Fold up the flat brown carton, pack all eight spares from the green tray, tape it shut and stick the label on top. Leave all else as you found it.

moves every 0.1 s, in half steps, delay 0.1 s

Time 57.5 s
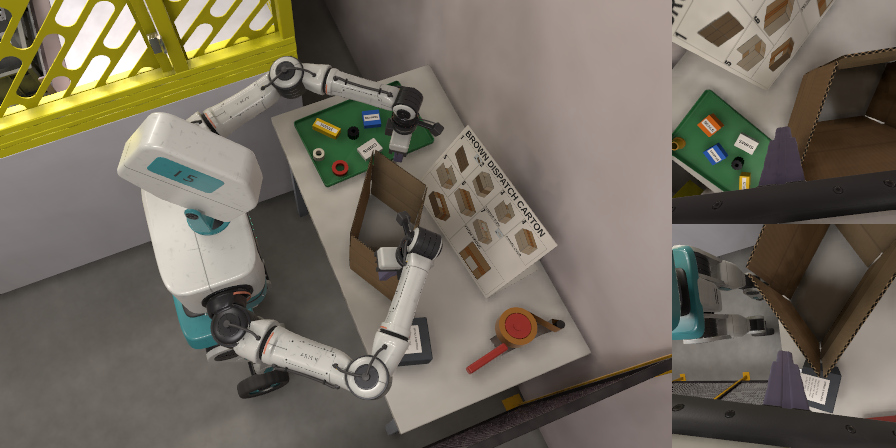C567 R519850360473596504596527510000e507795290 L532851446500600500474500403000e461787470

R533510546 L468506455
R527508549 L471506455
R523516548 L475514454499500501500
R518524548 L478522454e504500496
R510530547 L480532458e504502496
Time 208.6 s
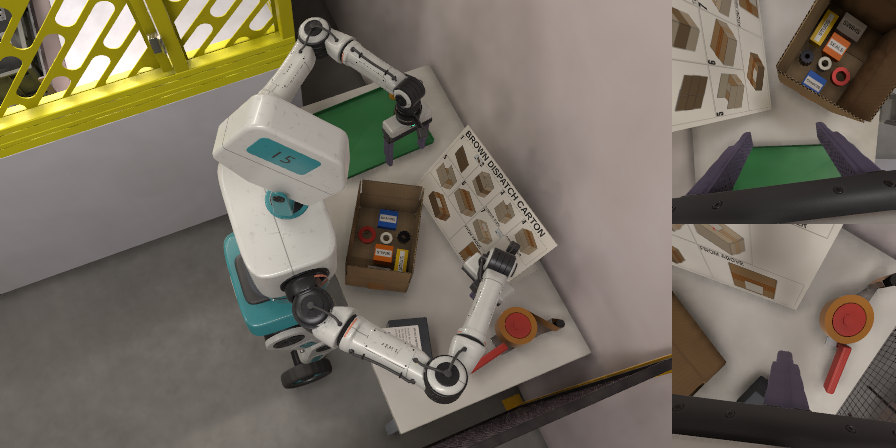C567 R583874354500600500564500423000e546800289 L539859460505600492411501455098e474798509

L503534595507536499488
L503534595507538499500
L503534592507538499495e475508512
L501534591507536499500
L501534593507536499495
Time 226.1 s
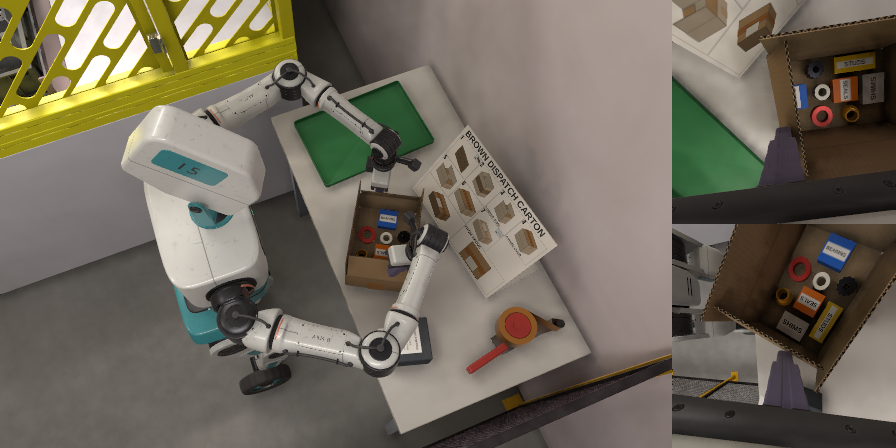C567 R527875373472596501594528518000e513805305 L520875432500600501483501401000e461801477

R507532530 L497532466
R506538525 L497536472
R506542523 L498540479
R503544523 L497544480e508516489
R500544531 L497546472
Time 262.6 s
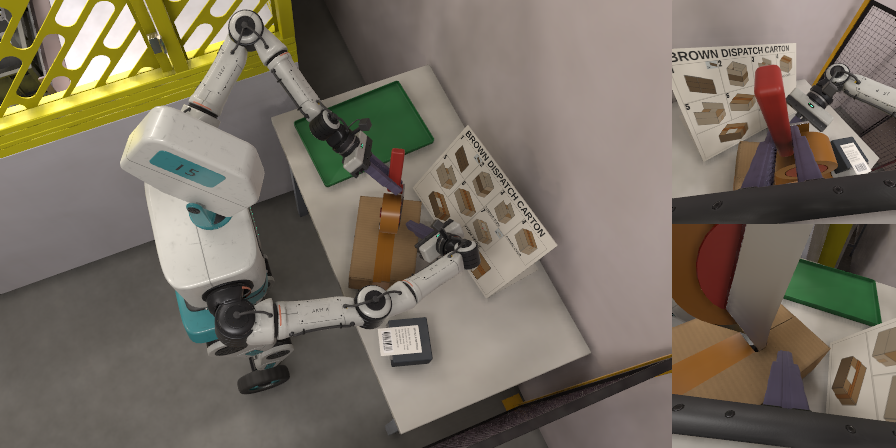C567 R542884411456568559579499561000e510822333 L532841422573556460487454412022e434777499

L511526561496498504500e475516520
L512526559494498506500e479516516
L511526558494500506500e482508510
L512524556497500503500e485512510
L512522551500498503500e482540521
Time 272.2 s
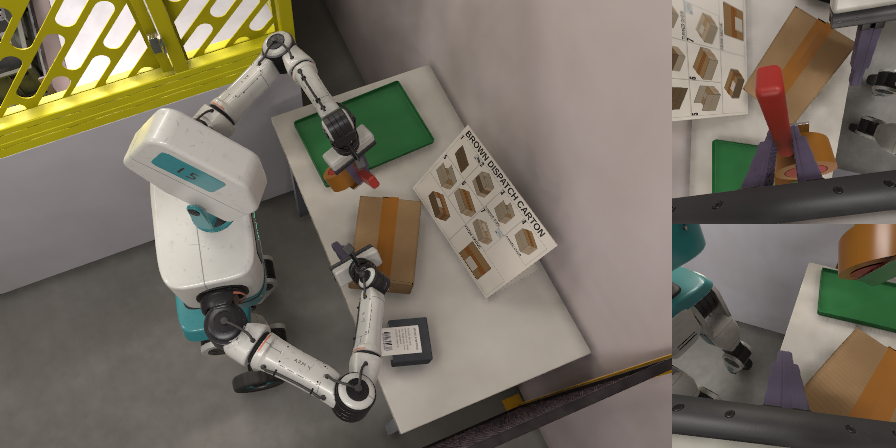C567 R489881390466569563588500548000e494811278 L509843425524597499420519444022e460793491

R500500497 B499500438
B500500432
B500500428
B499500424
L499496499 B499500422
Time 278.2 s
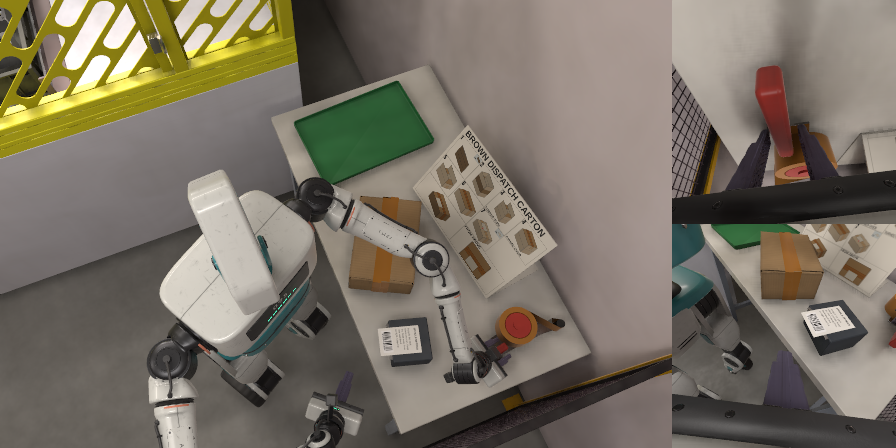C567 R497881303524569568594500467000e418810223 L607909325555577534447500585050e546823364

L499496499
L483472489
L466446478e510460501
L462434476
L466436481501500501505
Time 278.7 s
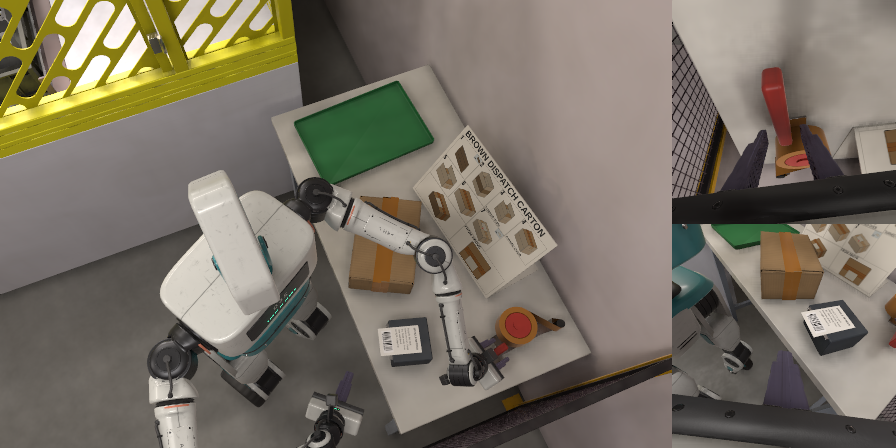C567 R497881303524569568594500467000e418811223 L601899321555576534447501585050e548817365

L480460489
hold
hold
L500500500500498500497
hold
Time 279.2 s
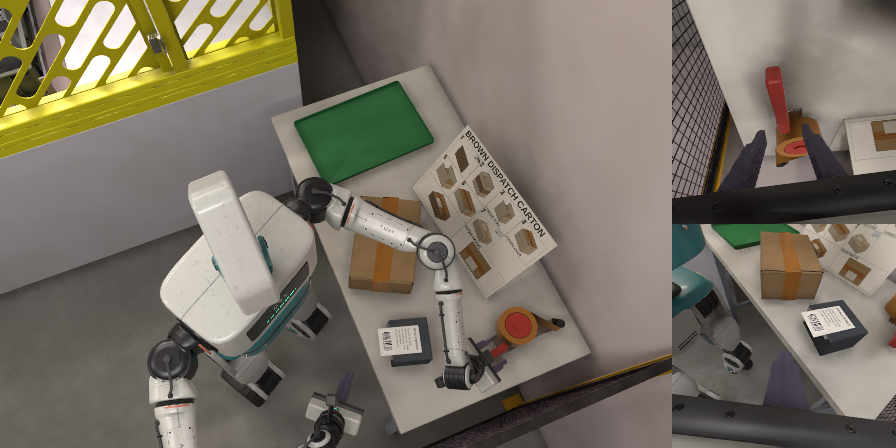C567 R497881303524569568594500467000e418810223 L598894320554577534447500585055e548814365

L500500500500500500500
L500502500500500500507
hold
L500500500
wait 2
L500498500
L501498501
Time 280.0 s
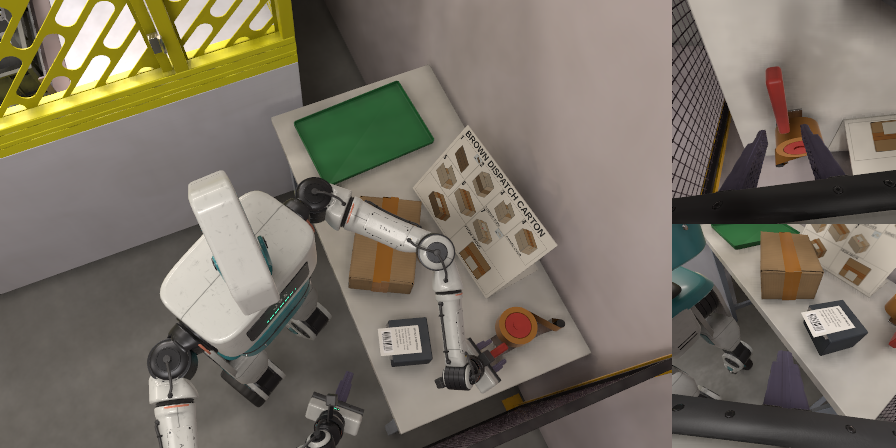C567 R497881303524569568594500467000e418811223 L598894320554577534447500585052e548814365

hold
hold
hold
R513502496501514507500 L493492510497496503503
R524504493503528514514 L485484519494492506495
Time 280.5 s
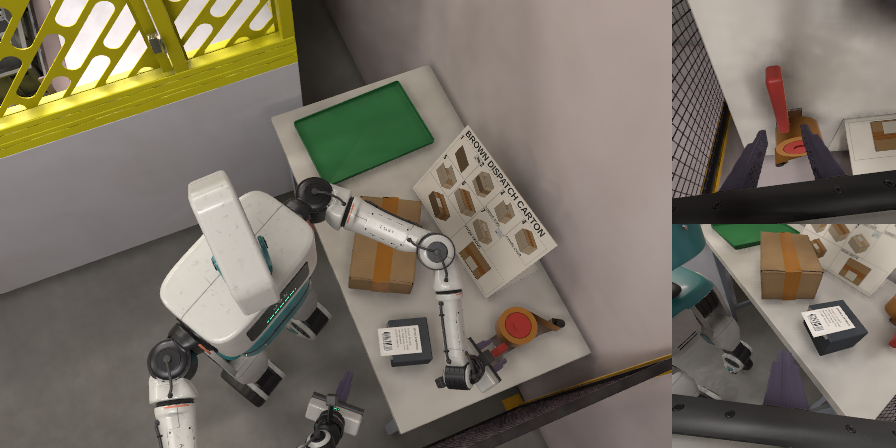C567 R498881302525570567593502463000e419810223 L598893321553577534446500584052e549813366

R527506493503530517507 L485480521492490506500
R528506491504530516500 L485482521492490506492
R530506490506532517500 L483482523493490507500
R528506491504532518508 L483482523493490507500
R527506493503532517500 L483482523492490506500
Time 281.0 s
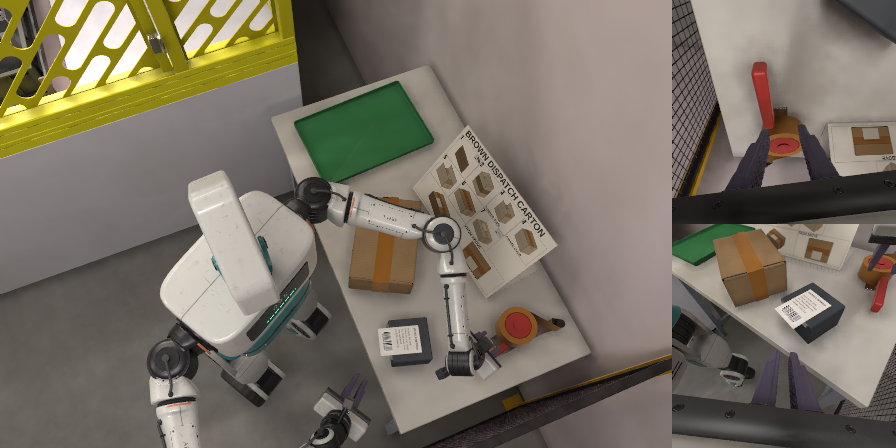C567 R506883300533572562576519438004e423806224 L593888327546583532438503578044e552809376

R528506491504532516505 L485482521492490506495
R527504493506532514500 L485482521493490507500
R525504491507532513504 L483482523493490507496
R524504493510532510500 L483480523493490507500
R524502493513532507500e513480507 L483482523493490507496e507484532
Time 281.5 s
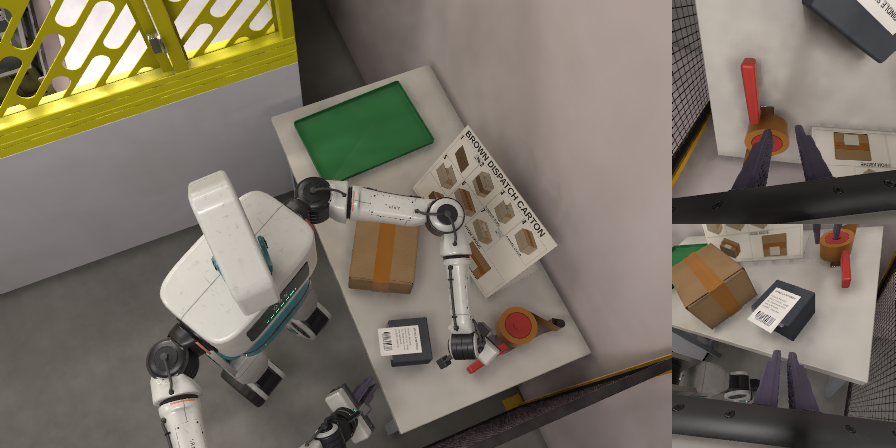C567 R514884298541573555550532420011e428801226 L589883333538588530431506572035e554806386

R523502494513532507500e517476508 L483482520492490509500
R524502493513532507504e519476510 L485482521493490507496
R523504494514532505500 L485482521492490506500
R523504494513532507503 L483482523493490507495
R523500494513532507500 L485480521493490507500
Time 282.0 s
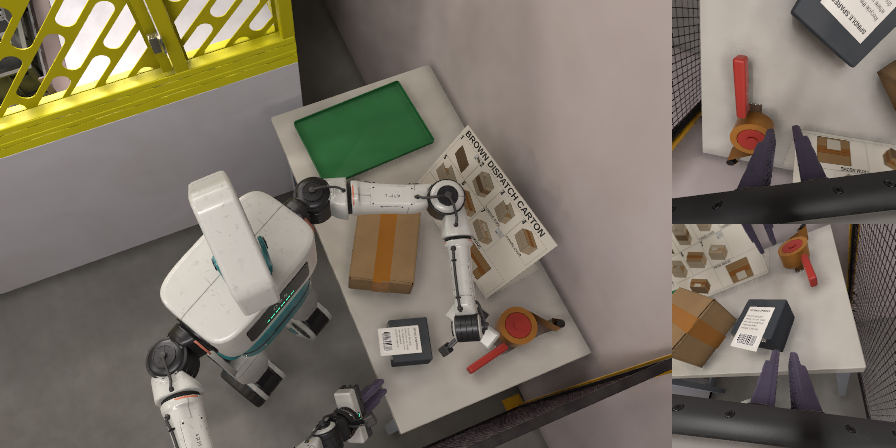C567 R520885296553569550522546414018e434793229 L584878339530592526424506565022e554803395

R524502493513532507500 L483482520493492507496
R523504491514532505500 L485482521493490507500
R523504491514534505504 L483482523492490506496
R523502491514532505500 L485482521492490506500
R523502491514532505500 L485482521493490507496
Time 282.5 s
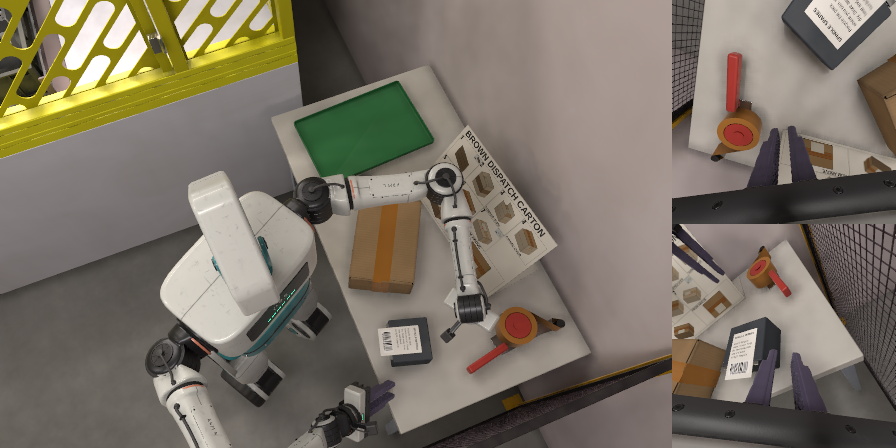C567 R526886294563566541492558419022e445783238 L580873345522595520418507557014e553802405

R521504490516532504500e517502511 L483480520493490507500
R518502493518530501500e503520494 L483480520493490507500
R518500493520528500500e498526490 L485480521493490507500
R520500494520528500504e497530489 L483482520493492507500
R520502494520530500500e496534487 L483482520493490507500
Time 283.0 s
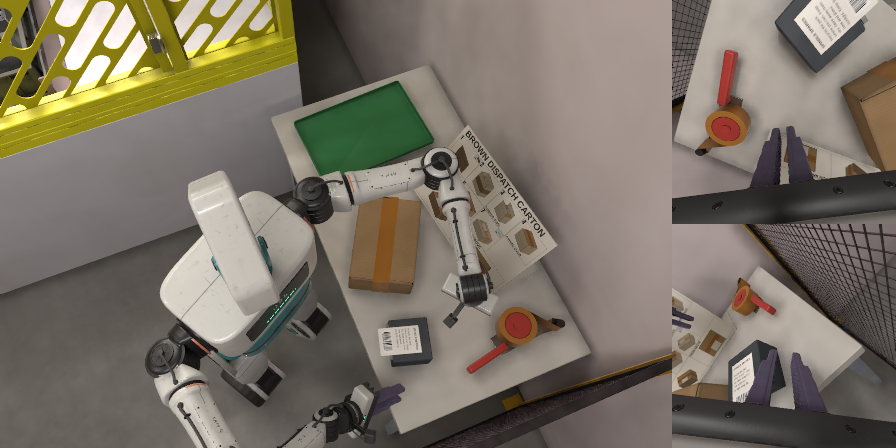C567 R532886292572561533469571437022e447788238 L575867351514598515413505549009e551801414

R518502493520530500500e496536487 L485480521492490506497
R518502493521530498500e494538489 L485480521490490507500
R518500493520530497500e494542489 L483482520492490509500
R517502494520528500500e490546487 L485482521493490507500
R518500493520528500500e494542492 L485478521493490507495
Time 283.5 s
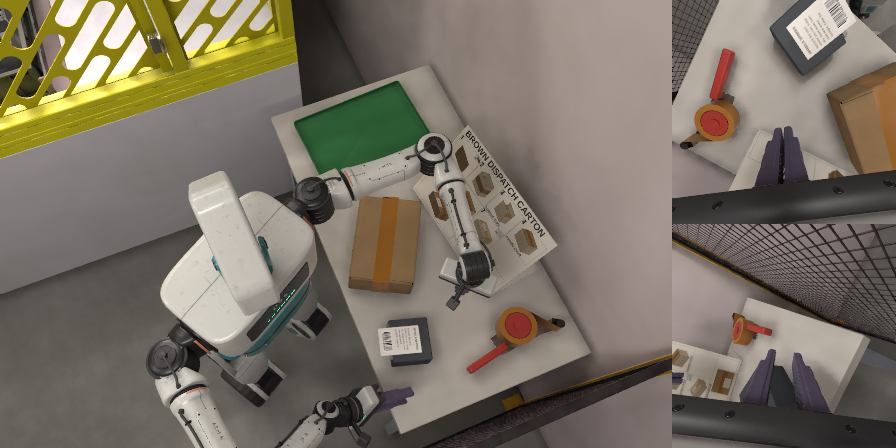C567 R537886290581555522455581463026e445799234 L571862356507599507408504540003e548800424

R517502491520530500500e499540496 L482480521493492507500
R517502491520530500500e504532501 L483480520492492506500
R517504491520530500500e507532504 L485482521493490507500
R517502494518526498500e507524504 L486482520493490507500
R510502496513516498500e504518504 L492490511
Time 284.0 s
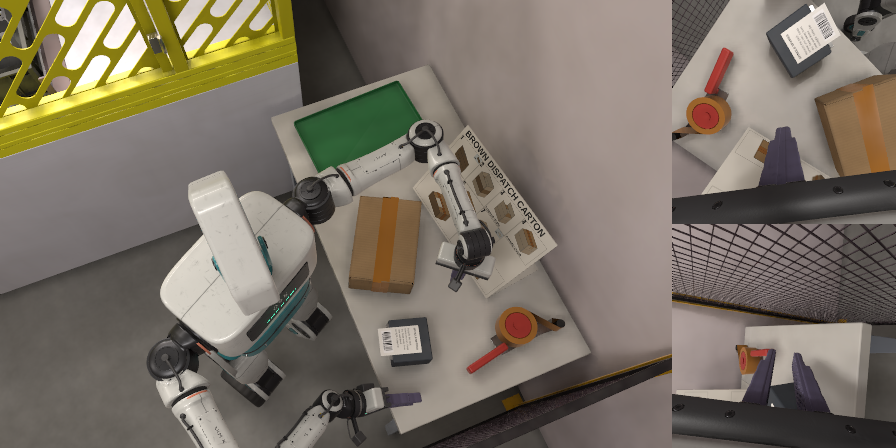C567 R542887288585552509449585492026e446808235 L566856362501600500405500531000e544800433

hold
hold
R500500500
hold
hold
R500498500
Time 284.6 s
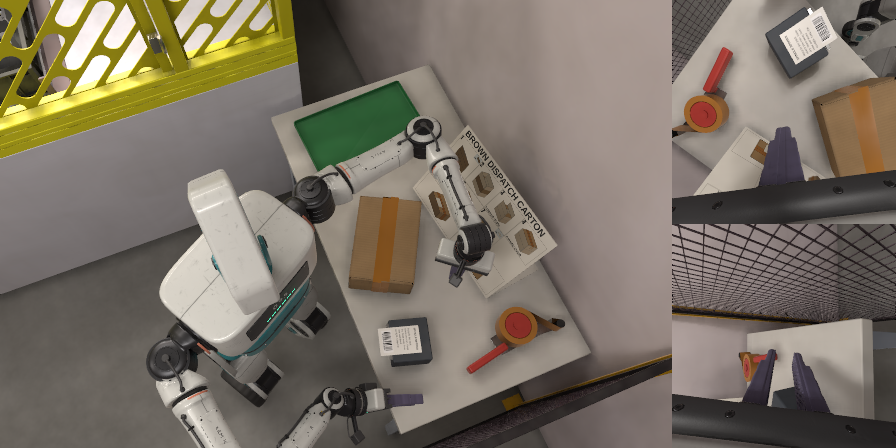C567 R542887288585551508449586495026e446808235 L566856362500600500405500531000e543799433

hold
R500498500
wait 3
B499500495
B499500481
B500500463
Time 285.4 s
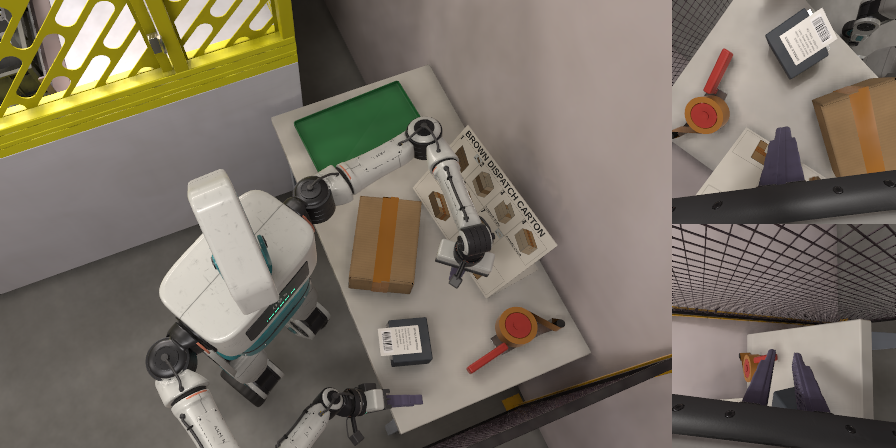C567 R540887285586551506449586496026e443808235 L566856360500600500406500533000e545799431

L499500496 B501500450
B500500446
R499500499 B500500451
B500500464
L501500501 B500500483
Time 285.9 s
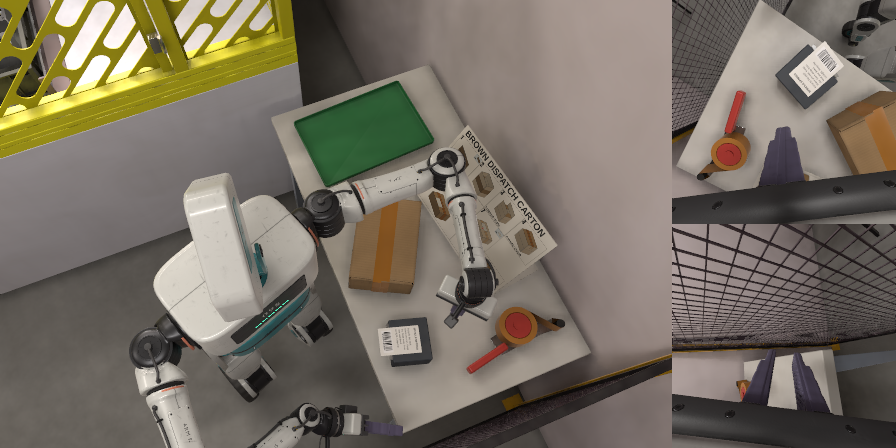C567 R526887266585551491449586506026e421808234 L564856334500600500413500550000e557799408

R503500503 L503500503 B494500497
B482500502
B468500501
R497496503 B456500500
B448500499
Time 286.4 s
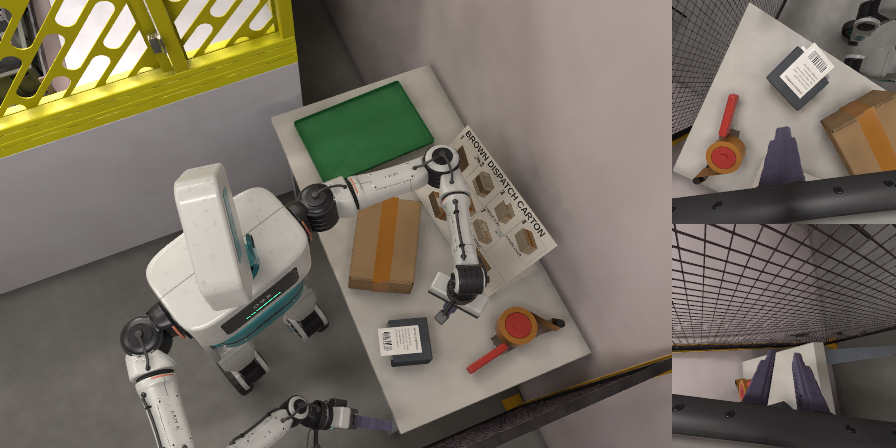C567 R518887276585551490449586506026e413808244 L556856344500600500413500550000e549799418

B443500499
B442500499
B445500499
B452500500
B462500500
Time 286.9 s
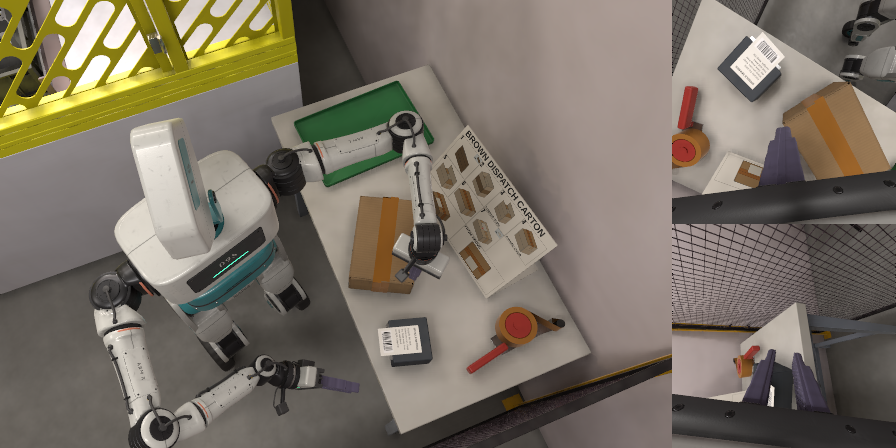C567 R498887299585551490449586506026e393808267 L536856367500600500414500550000e529799441

B475500500
B489500500
B499500508
B502500524
R501500501 L501502501 B501500541
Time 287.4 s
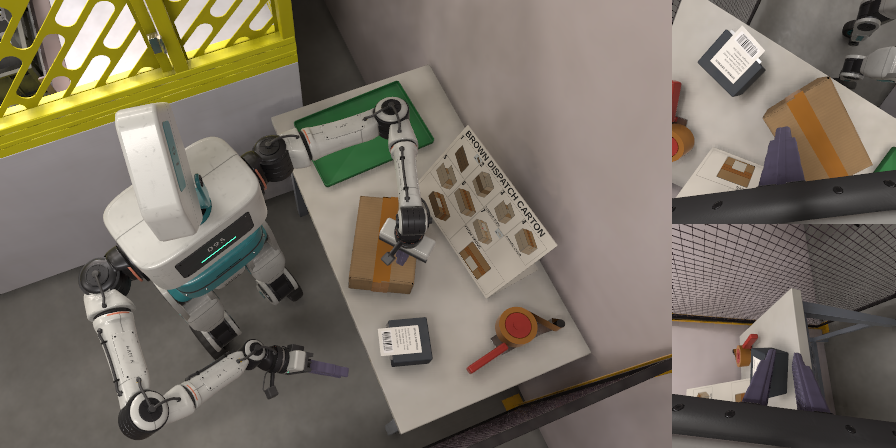C567 R496887307586551493449586505026e392808272 L533856376500600500412500547000e524799450

R501498504 L500500506 B499500552
B499500554
B499500547
B500500532
R499500499 B500500513
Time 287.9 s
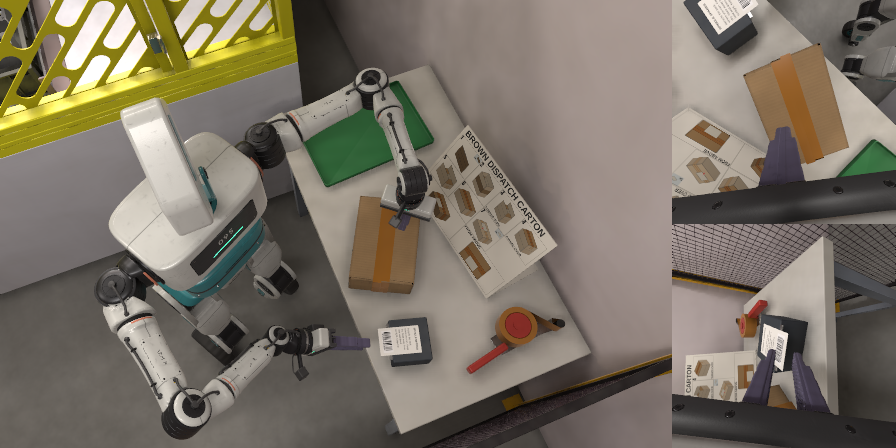C567 R510887326585551508449586495026e414808273 L534856401500600500405500531000e511799472

R497500497 L499500496
hold
L500500500
hold
hold
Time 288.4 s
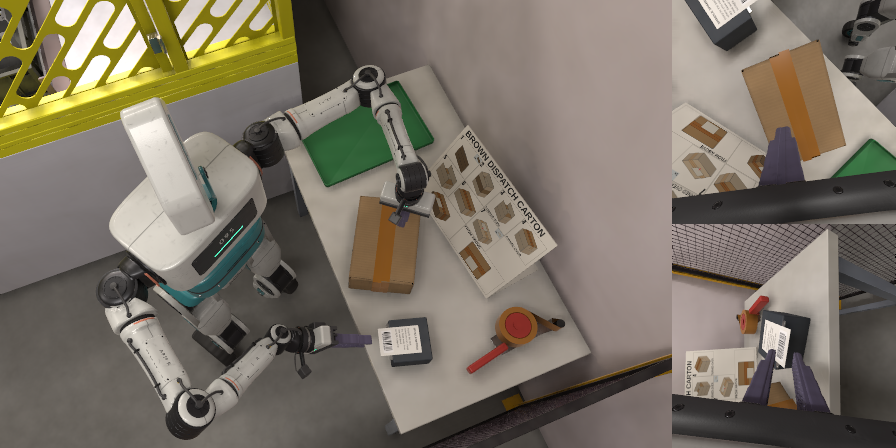C567 R510887326585551508449586495026e414808273 L534856401500600500405500531000e511799472

hold
R487486490500486494500
R473472482498472487500
R464466479500466486500
R464466482501466484500
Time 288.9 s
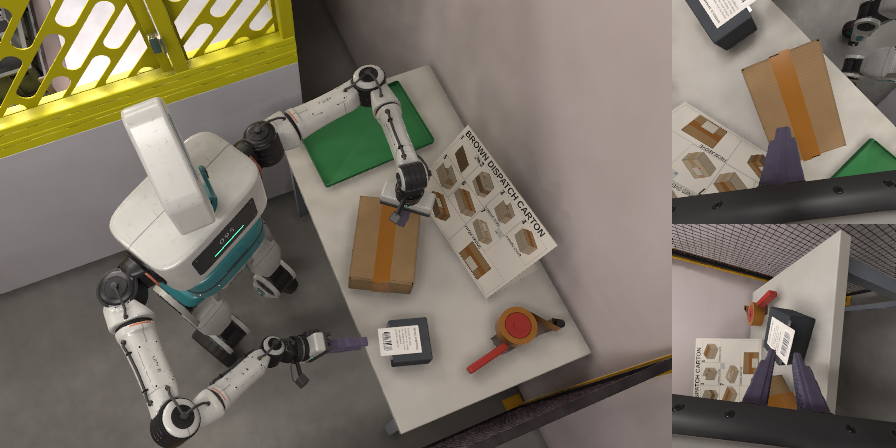C567 R505882323586545522457589487026e401809266 L534856401500600500405500531000e511799472

R466466483501466484500
R466468481500466486500
R467472479498470487500
R467478479497472489500
R466474478498470487500
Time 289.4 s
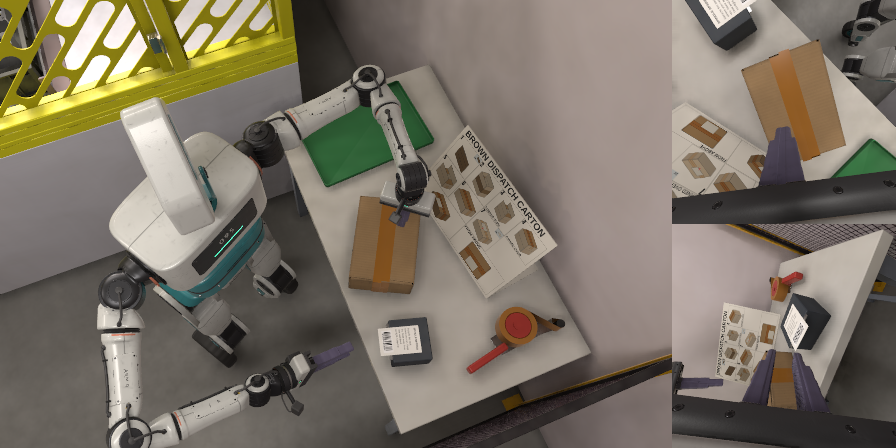C567 R496874318581535547474593475026e374826263 L534856401500600500405500531000e511799472

R463470478497470486500
R462468476489472489500
R463470475479478493500
R464472474473480496500
R464474474470482499500
